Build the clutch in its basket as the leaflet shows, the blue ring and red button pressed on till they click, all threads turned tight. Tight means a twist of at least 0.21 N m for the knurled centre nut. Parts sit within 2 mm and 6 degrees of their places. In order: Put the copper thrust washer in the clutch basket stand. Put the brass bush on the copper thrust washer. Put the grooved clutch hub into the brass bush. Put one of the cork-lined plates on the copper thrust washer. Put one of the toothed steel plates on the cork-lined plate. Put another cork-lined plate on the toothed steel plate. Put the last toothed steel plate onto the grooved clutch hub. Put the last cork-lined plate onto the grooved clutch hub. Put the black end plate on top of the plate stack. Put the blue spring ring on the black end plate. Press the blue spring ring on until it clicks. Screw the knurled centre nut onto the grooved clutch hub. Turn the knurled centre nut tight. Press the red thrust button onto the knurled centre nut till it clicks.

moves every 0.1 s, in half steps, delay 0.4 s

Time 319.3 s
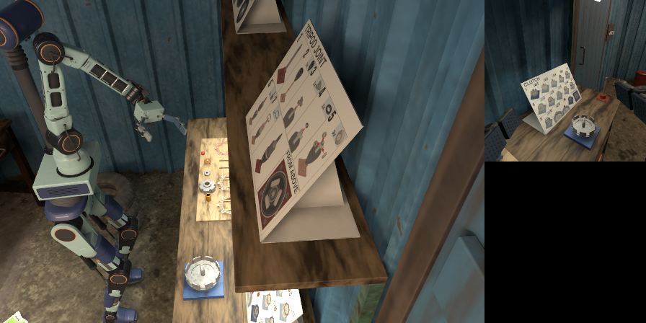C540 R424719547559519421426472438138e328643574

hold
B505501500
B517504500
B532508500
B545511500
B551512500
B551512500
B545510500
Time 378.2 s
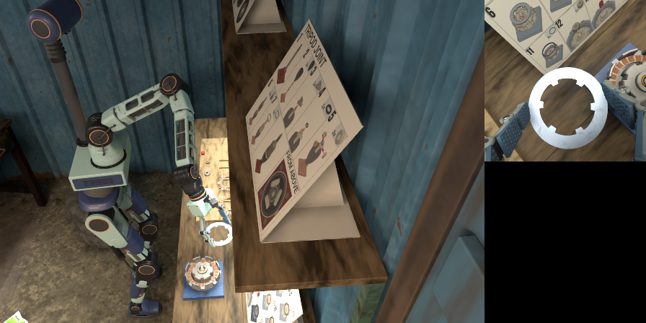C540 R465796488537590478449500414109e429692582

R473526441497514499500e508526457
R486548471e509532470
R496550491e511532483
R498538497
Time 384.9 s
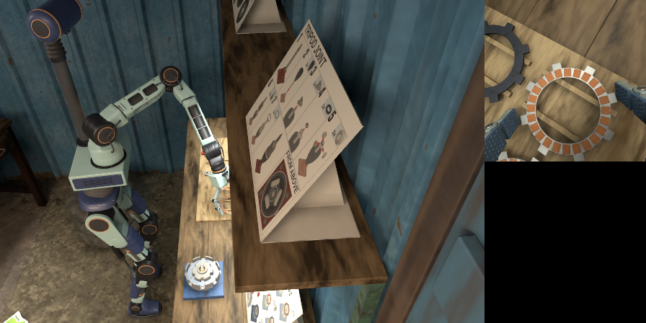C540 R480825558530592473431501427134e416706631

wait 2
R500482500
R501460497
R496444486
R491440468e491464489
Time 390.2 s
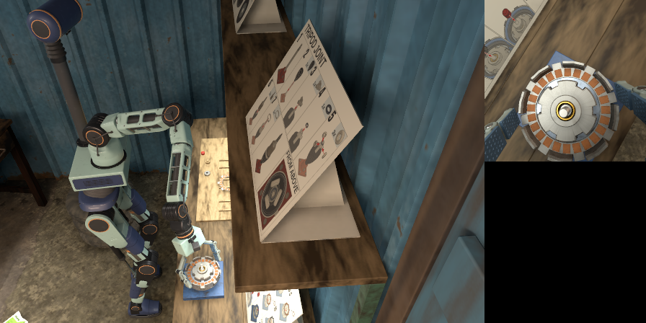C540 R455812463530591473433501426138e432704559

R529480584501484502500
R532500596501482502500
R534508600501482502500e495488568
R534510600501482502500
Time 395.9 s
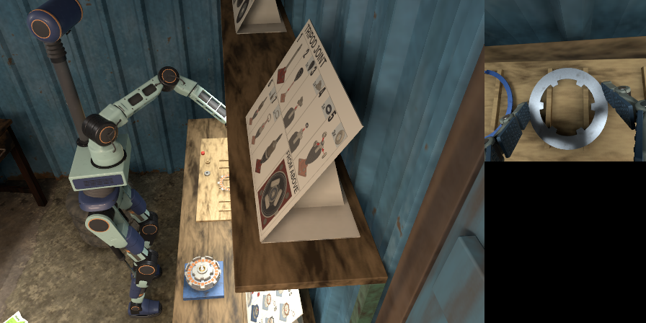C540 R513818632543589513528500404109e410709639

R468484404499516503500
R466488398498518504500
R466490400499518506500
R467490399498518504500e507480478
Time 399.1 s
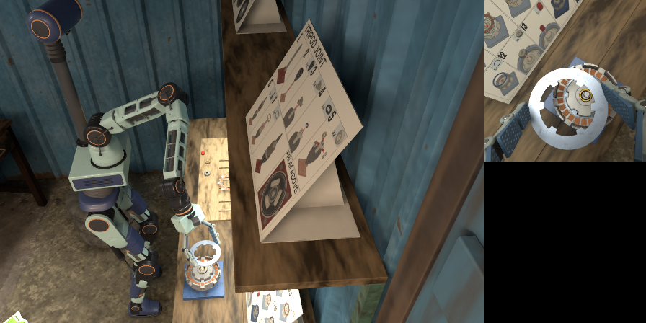C540 R455796466534589470434500425109e430694567

R499520503
hold
hold
R500500500
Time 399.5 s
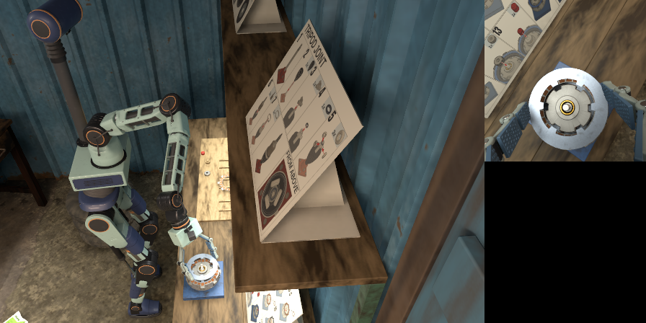C540 R454805463534589469433500426109e431700562

hold
R498504501502502499500
R499508503
R499510503500502500500
R500512500
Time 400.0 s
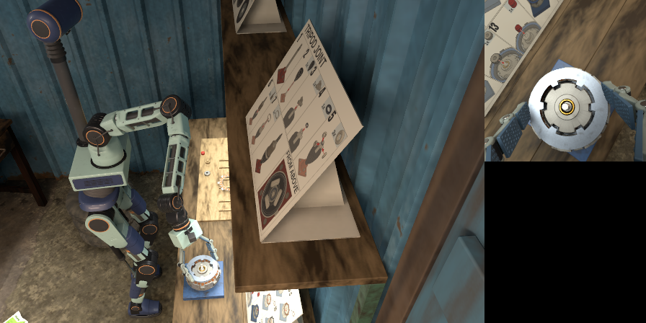C540 R454806463534589469433500426109e432700562

R500514500
R499512498
hold
hold
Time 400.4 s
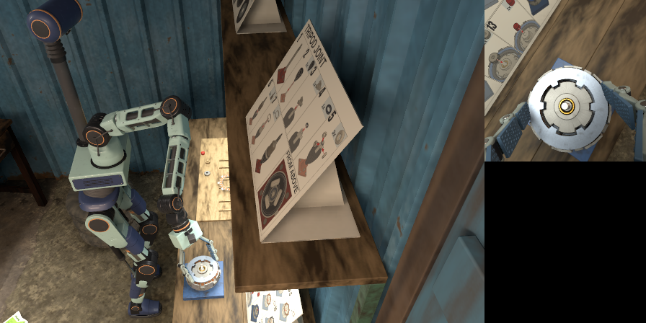C540 R454808464534589469432500427109e432701562

R500508500501500502513
hold
hold
hold
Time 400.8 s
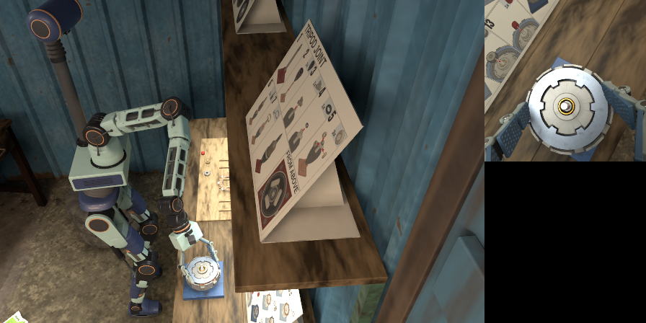C540 R454809464534589469432501427109e432702562

hold
hold
hold
R500480500
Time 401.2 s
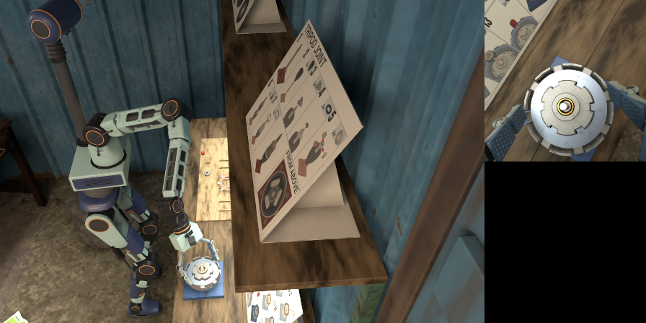C540 R454810464534589469432501427122e432702561

R499460503500500500516e495480515
R500442512500498500500
R504436528501496502500
R512452554501490502500
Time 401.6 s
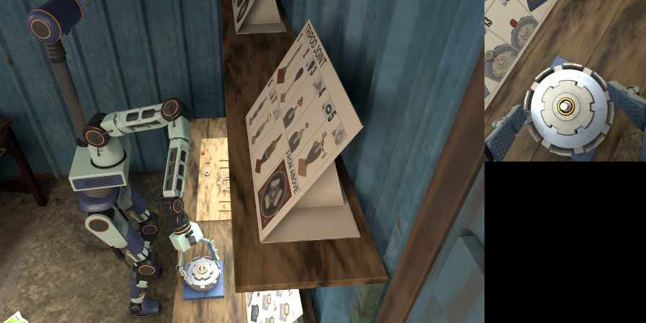C540 R454807464534589469432500426123e432701562

R515480581502486503500
R519502598502484503500e493480569
R519510602502482503500
R518514601502482503500
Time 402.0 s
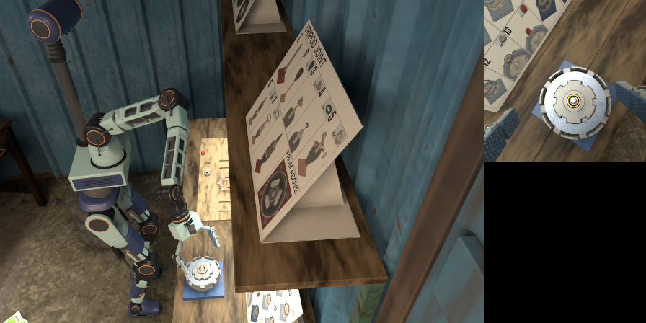C540 R455796470535589471435500424138e429693569

R519516602502482503500
R518516603502484503500e486490562
R518514603502484503500e484492563
R519514602504482502500e482490560
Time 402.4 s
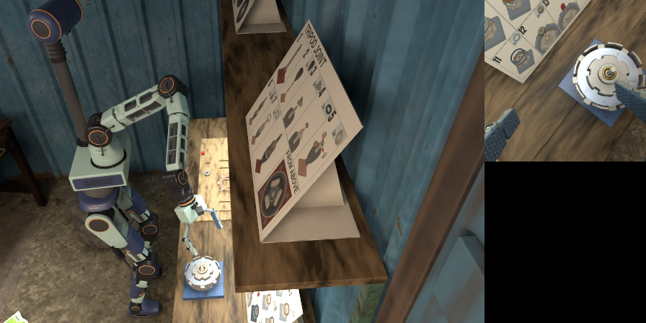C540 R459797492536590476445500416138e427688584

R517514599503482501500e479492555
R518514601501482502500
R518514601501482502500
R518514603501482502500
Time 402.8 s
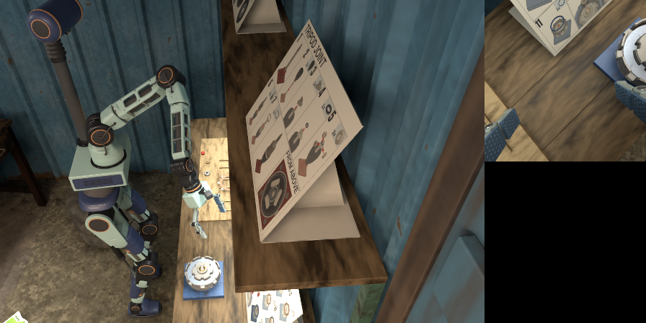C540 R463801514537591482457500410138e424686598

R519514602501484502500e473498554
R519514602501484502500e473502554
R518516603503482501500e473500546
R515514600503482501500e473500542
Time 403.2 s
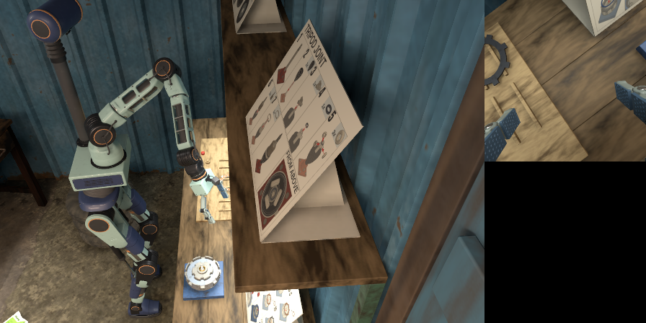C540 R468804537538592487469500405138e418684610

R518514601500482500500
R520514604500482500500
R519514605502482499500
R518514601502482499500e474506536
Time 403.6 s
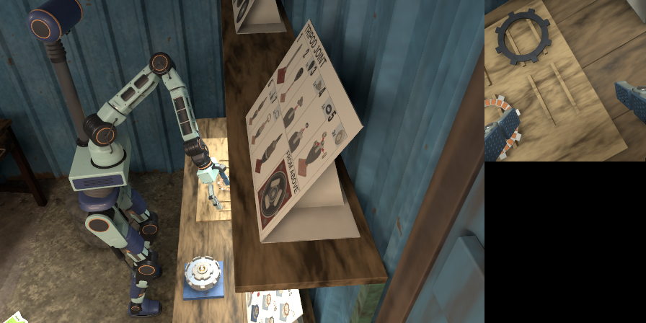C540 R472807559539592493481500402138e412684621

R518516596502484499500e476514537
R513530582502486499500
R511542560500490500500
R508544533500494500500
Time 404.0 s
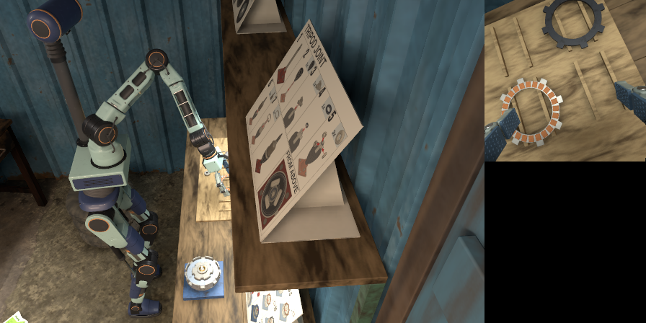C540 R477810584540592499497500400138e405685630

R503536512
R499520503
R499506498
hold
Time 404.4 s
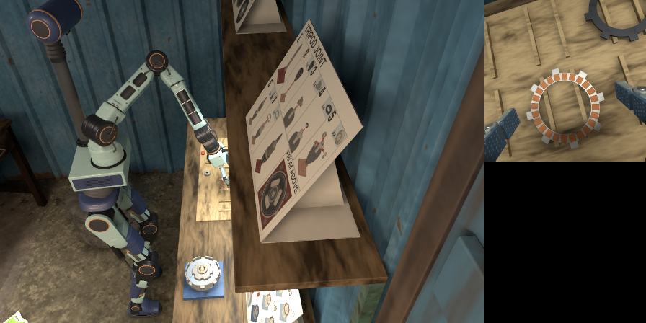C540 R479818595539592501503500400138e405691635

hold
R501508502499498498500
R501518502
R501520502
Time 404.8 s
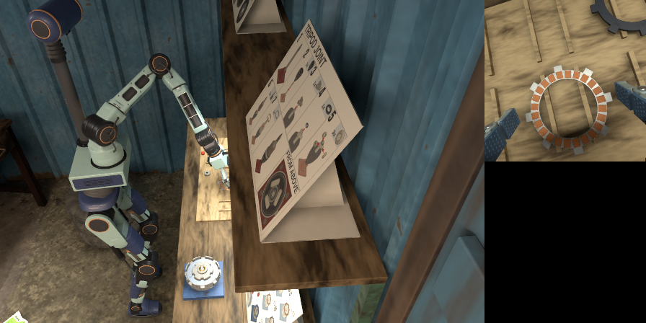C540 R479821595540592502503500400138e406693636

R502518499
R500510500
hold
hold
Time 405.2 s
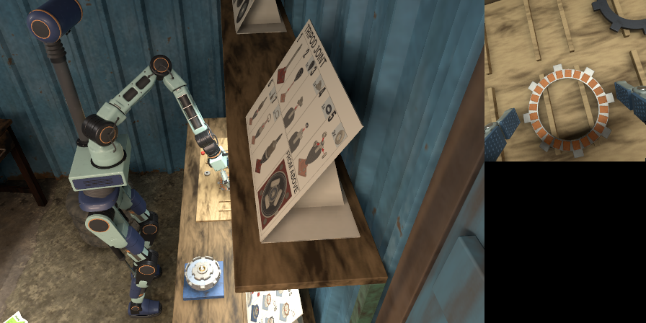C540 R479824595540591501504500400138e406696637

R500500500500500500482
hold
hold
hold
hold
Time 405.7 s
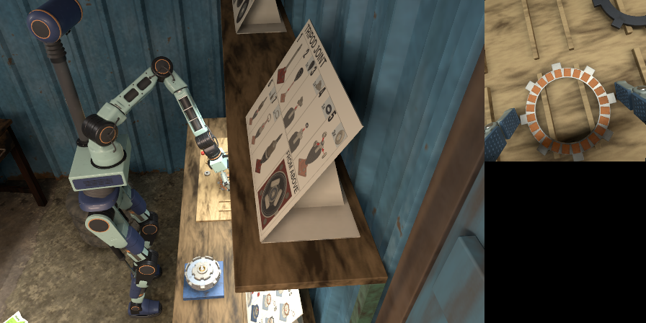C540 R479825595540591501504500400138e407697637

hold
hold
hold
R500482500
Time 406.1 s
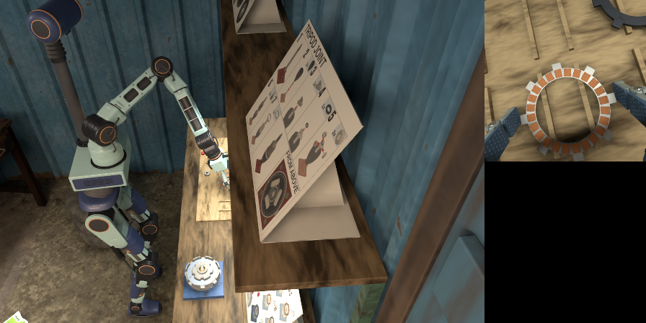C540 R479825595540591501504500400133e407697637

R501460497
R497444485500502500500
R494442466500506500500e487454480
R490454437501510502500e501466476
R485470412499514503500
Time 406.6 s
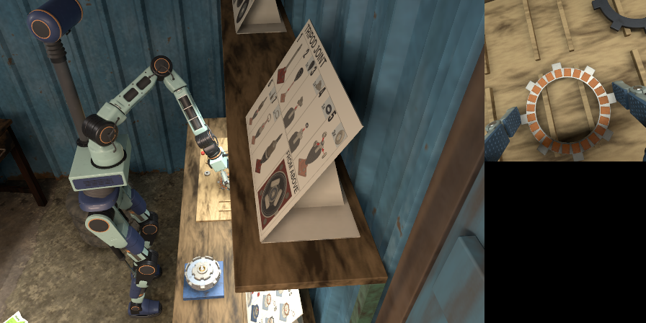C540 R479821595541591501504500400133e405694636

R483482398499518503500
R484484396501518502500
R482486392499518503500e531496456
R482486392499518503500e530502459
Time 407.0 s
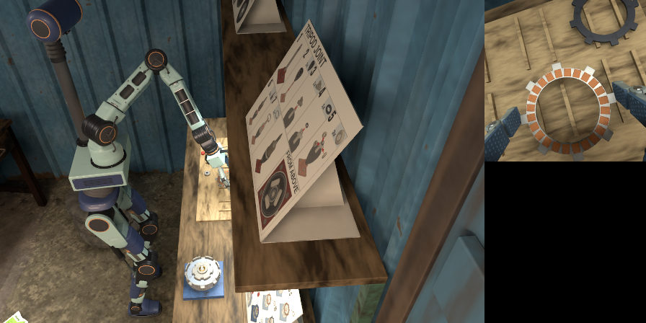C540 R476810579540592498495500400133e406686630

R480486393498518501500e531502456
R480486393498518501500e530500451
R482486392498518501500e531502449
R483484394500518500500e530506447
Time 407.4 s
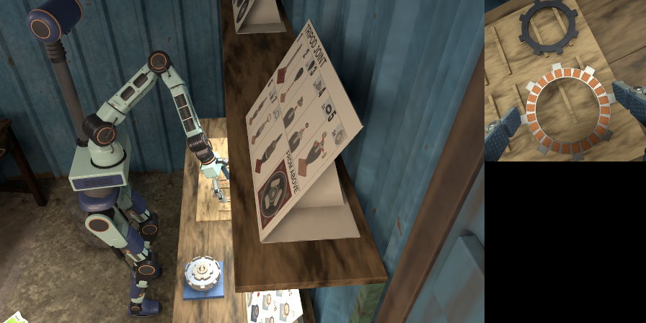C540 R473807559538592494483500401133e412684620

R481486395500518500500
R482486392497518499500
R482484392499518498500
R480484393500518500500e524512439
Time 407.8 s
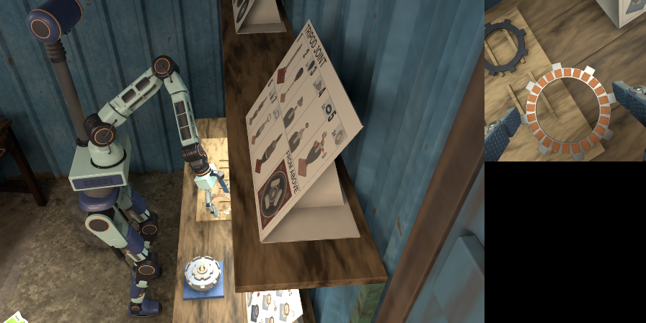C540 R468804536536593489470500405133e419685609

R482484392499518498500e524516439
R483486394497518499500e521516438
R482484392497520499500e518516436
R481486395499518498500e515518435
